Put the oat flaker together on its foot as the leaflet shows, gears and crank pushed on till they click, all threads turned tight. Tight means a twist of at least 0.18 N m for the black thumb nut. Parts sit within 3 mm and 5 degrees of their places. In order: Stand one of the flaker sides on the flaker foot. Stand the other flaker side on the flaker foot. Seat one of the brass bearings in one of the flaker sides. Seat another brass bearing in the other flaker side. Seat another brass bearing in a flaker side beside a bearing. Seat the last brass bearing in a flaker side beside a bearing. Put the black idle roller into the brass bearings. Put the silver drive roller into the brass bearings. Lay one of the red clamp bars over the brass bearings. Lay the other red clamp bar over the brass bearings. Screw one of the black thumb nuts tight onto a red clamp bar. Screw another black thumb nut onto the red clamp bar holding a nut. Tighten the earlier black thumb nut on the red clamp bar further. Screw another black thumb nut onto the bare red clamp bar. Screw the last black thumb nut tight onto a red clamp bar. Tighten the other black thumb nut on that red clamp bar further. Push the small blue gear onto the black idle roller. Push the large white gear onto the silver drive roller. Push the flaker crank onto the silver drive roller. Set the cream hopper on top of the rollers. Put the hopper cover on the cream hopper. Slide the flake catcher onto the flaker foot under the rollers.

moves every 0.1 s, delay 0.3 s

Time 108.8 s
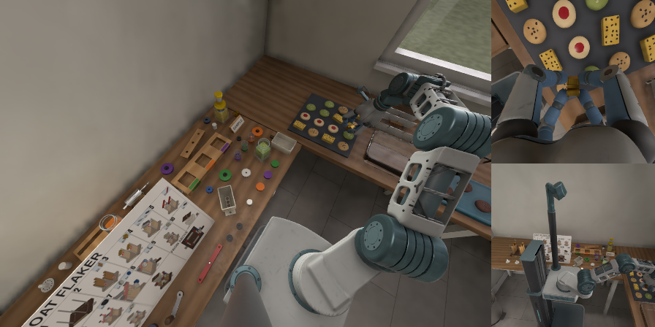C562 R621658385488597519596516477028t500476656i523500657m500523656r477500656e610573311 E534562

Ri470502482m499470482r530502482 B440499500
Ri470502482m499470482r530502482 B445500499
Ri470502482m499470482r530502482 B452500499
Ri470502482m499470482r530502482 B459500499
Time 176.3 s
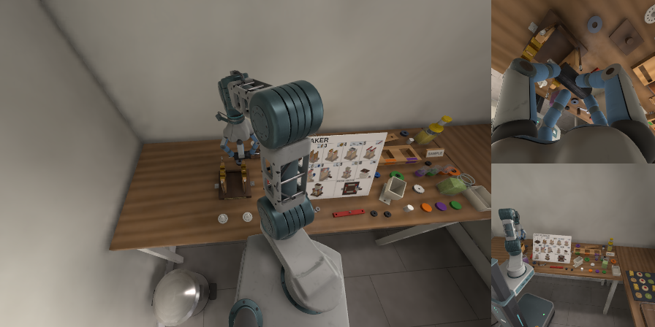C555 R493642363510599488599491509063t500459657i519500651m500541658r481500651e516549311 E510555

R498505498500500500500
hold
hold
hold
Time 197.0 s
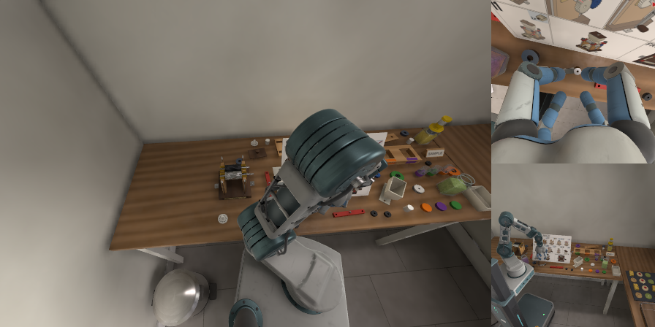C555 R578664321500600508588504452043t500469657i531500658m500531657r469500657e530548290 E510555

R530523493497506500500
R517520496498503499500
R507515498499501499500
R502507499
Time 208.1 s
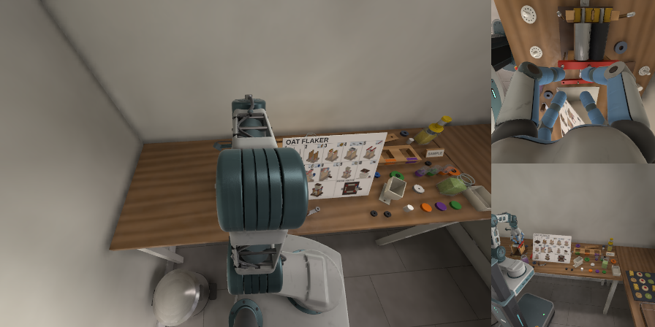C555 R502636346501600503564497577043t500469657i531500657m500531657r469500657e504547275 E510555

R508494521499488500500
R506507519500484499500
R504514517500481499500e499507518
R503516516500481499500
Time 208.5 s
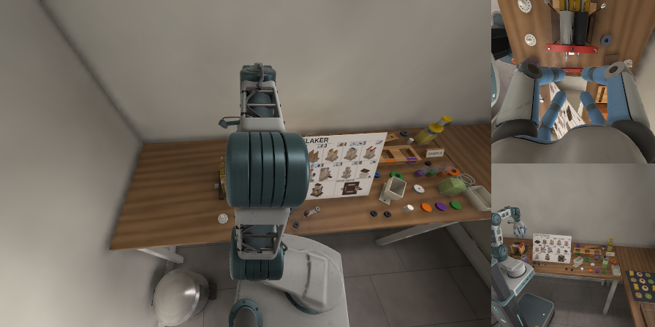C555 R507623356501600502558498581044t500469657i532500657m500531657r469500657e506547282 E510555

R503516515500481499500
R504516516500481499500
R503516516500480499500
R503515516500481498500
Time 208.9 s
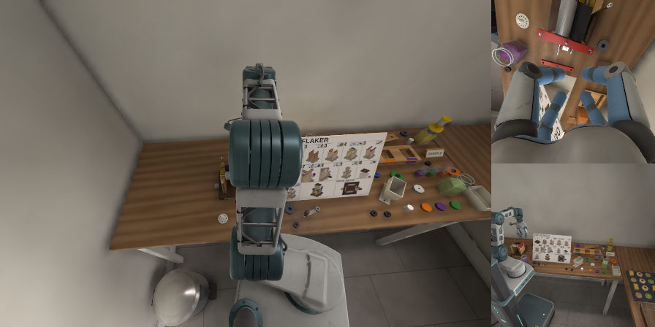C555 R509629363502600502534498594044t500469657i532500657m500531657r469500657e506549291 E510555

R503516516500481498500
R503516516500481499500
R503516516500481499500
R503515516500481499500
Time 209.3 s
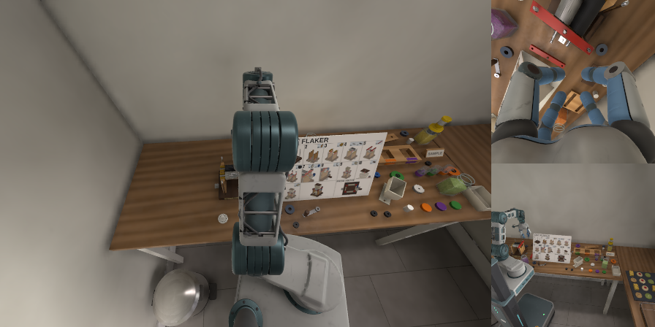C555 R510635370503600502506498600044t500469657i532500657m500531657r469500657e507551298 E510555

R503516516499480499500
R504516516499481499500
R504516517500481499500
R503515516500481499500
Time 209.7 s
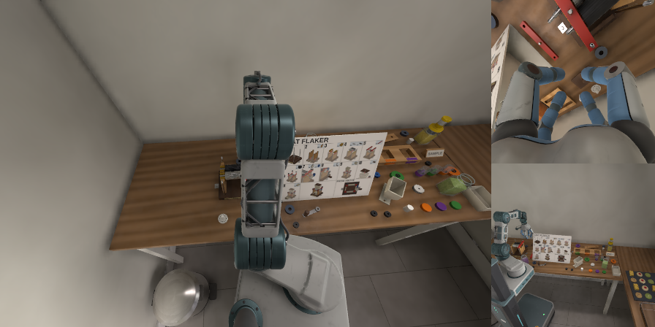C555 R512642377504600502477499597044t500469657i532500657m500531657r469500657e507554306 E510555

R503516516499481499500
R503516516499481499500
R503516516499481499500
R503515516499481499500e501513517
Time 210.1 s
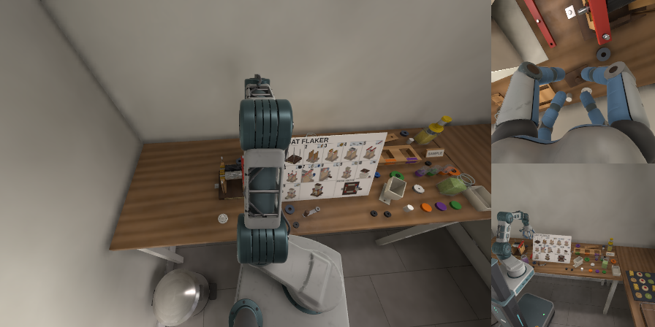C555 R513649384505600502450501587044t500469657i532500657m500531657r469500657e508558314 E510555

R503515516499480499500
R503516516499480499500
R503516516499481499500
R503516516499481499500
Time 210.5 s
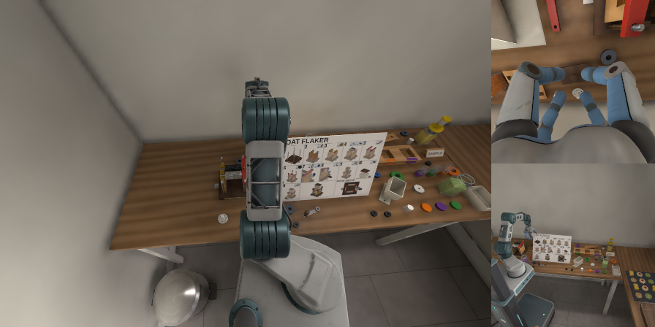C555 R514656391506600501428504569044t500469657i532500657m500531657r469500657e509562322 E510555

R503516516500481499500
R503515515500481499500
R504513509499481499500
R504511502499481499500
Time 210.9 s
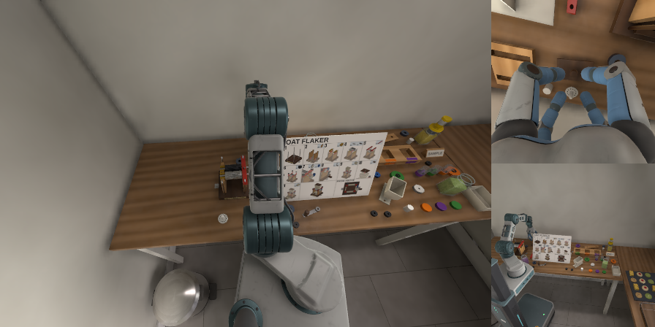C555 R516663398508600501411506545044t500469657i532500657m500531657r469500657e510568330 E510555

R505508493499481499500
R505505484498481499500
R506504479498481499500
R505503478498481499500e498492486
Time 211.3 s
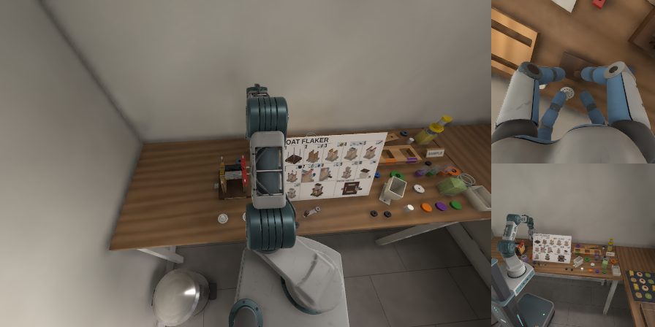C555 R517668400508600502402508518044t500469657i532500657m500531657r469500657e511571335 E510555

R505503478498481499500
R505503478498481499500
R507504478498481499500
R506504478497481499500
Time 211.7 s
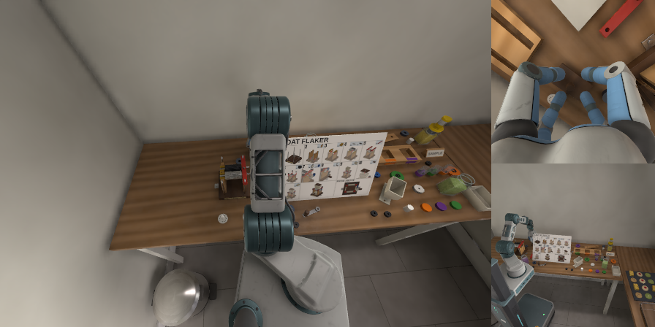C555 R519670392509600502401509489044t500469657i532500657m500531657r469500657e512567331 E510555

R505503478497481499500
R506503478498481499500
R506503478498481499500
R505503478498481499500
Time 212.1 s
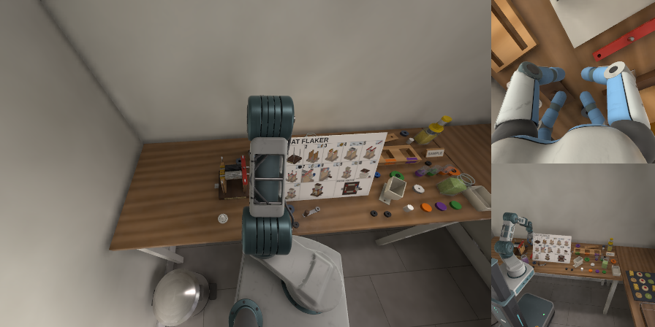C555 R522672383510599501408510461044t500469657i532500657m500531657r469500657e512563325 E510555

R505504479498481498500
R506504479498482498500
R505505482498485499500
R504506487498489500500
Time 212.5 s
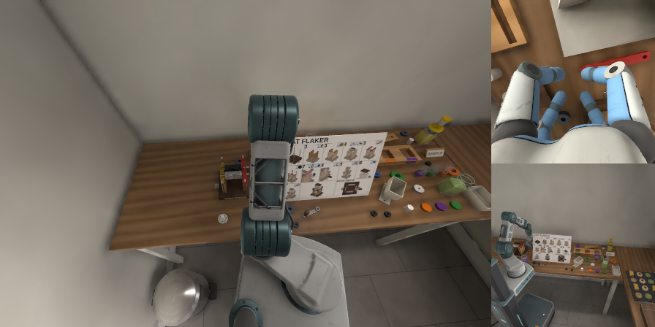C555 R524673373511599502423510437044t500469657i532500657m500531657r469500657e513560320 E510555

R502507493499493500500
R501506497
hold
R500501500
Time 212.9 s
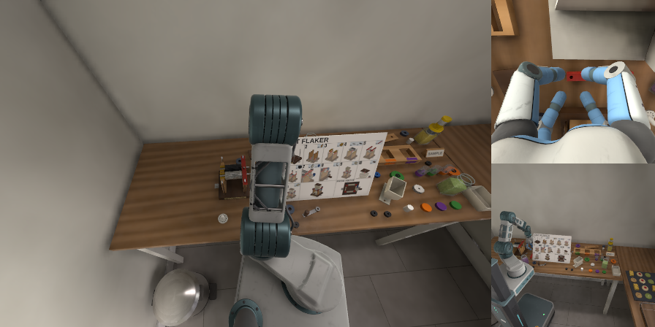C555 R526676367512599502438509422044t500469657i532500657m500531657r469500657e513557317 E510555

hold
hold
R500504500
R500509500
R500516500e499510508
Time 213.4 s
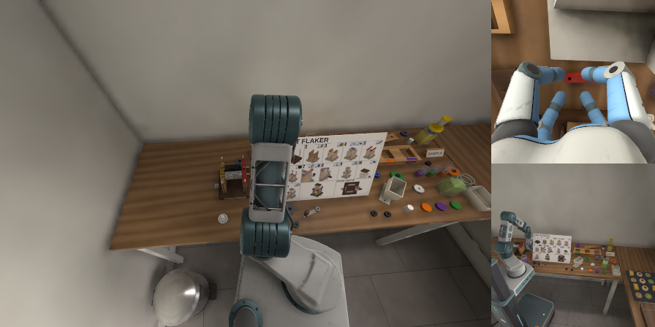C555 R526677366512599502439509421044t500469657i532500657m500531657r469500657e513558318 E510555

R500519500
R500516500
R500511501
R500505500
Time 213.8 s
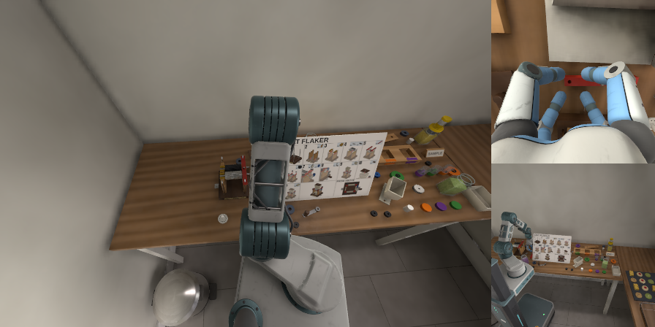C555 R526682366512599502439509421044t500469657i532500657m500531657r469500657e513560320 E510555

hold
hold
Rt500505500i494500500m500496500r505500500
Rt500512500i488500500m500489500r511500500
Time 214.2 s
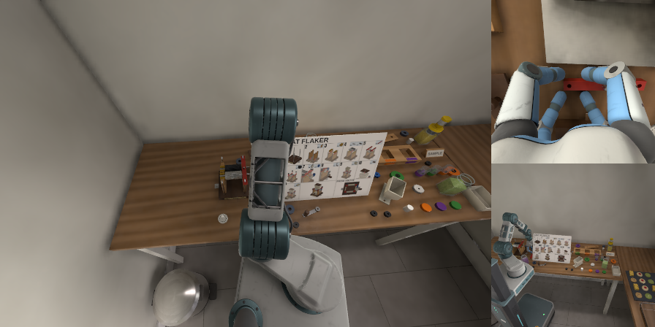C555 R526686366512599502439509421043t500469657i532500657m500531657r469500657e513563323 E510555

Rt500512500i488500500r511500500
Rt500501500i498500500m500498500r501500500
Rt500510493i482500490m500484491r517500490
Rt500522486i466500477m500468479r534500478
Rt500529481i457500467m500459469r543500468
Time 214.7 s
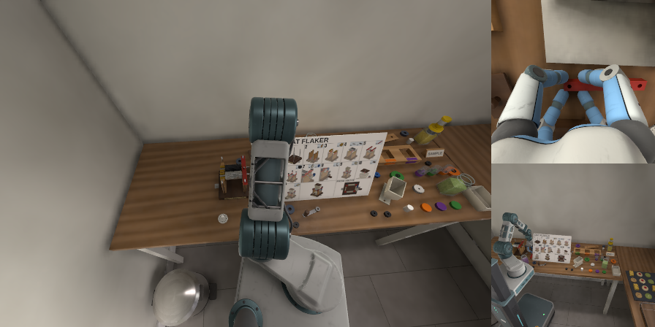C555 R526686366512599502439509421028t500477658i524500658m500524657r476500658e513563323 E510555

Rm500459469r542500468
R500500500
hold
hold
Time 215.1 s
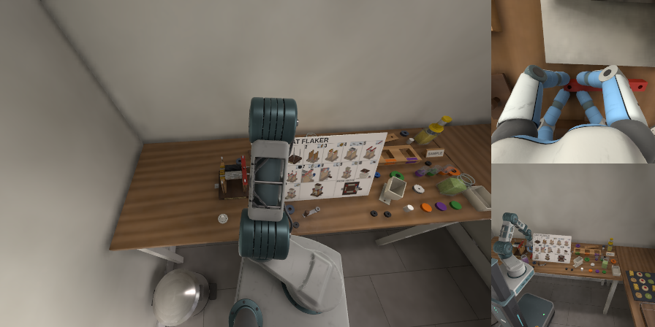C555 R526686366512599502439509421024t500479655i521500656m500522655r478500656e513563323 E510555

R500496500
R500490501
R496481503
R491472507
R484463512
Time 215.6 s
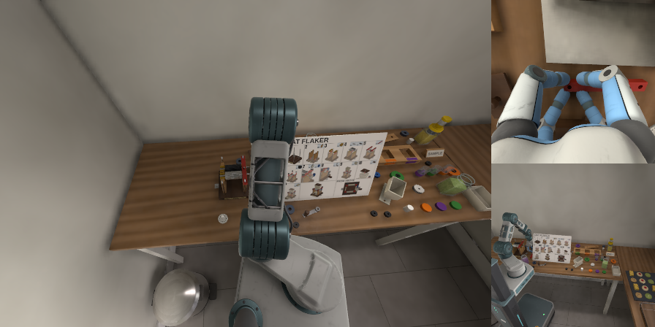C555 R526685366512599502439509421023t500479655i521500656m500521655r478500656e513563322 E510555

R478458516
R474456518499501501500
R473456519
R473456519500501501500
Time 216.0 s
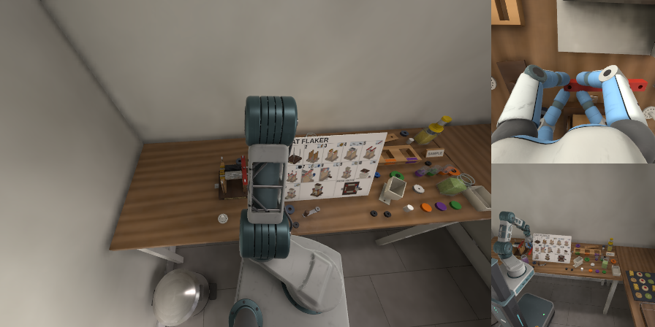C555 R521672370512599502439509421023t500479655i521500656m500521655r478500656e511558317 E510555

R473456519500501501500
R471461513e489501497
R468469506500501501500e486502495
R461480492
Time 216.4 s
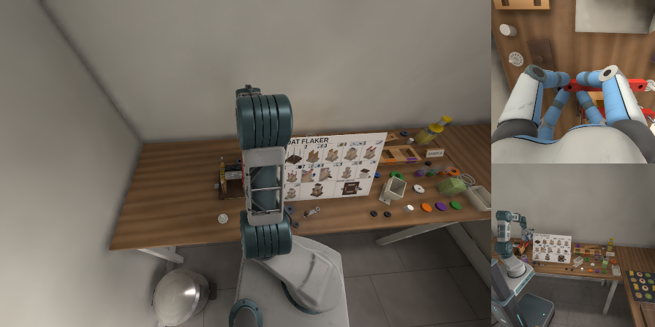C555 R509653378511599502438508422023t500479655i521500656m500521655r478500656e507555313 E510555

R457490481
R455497474499501501500t500526484m499460469r542500467
R455500472
R461505476
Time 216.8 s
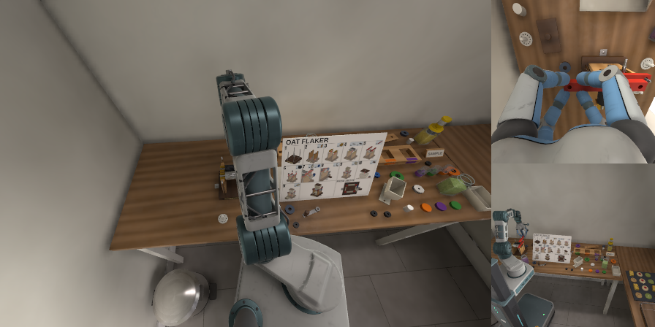C555 R494641378510599502437508423023t500479655i521500656m500521655r478500656e502555310 E510555

R470508482
R483510489
R494509495
R499505499500500501500
